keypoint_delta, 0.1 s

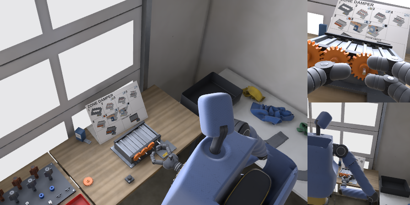R 97 1653 1155, -75 4 66, 65 -13 75, 22, tips 0 -23 158, 15 21 160, -15 21 160. Base. Camera 1736, 4 72 69, 100 -5 0

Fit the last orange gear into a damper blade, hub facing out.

R494467504495521485482512481t500500500i500500500m500500500 B500500500
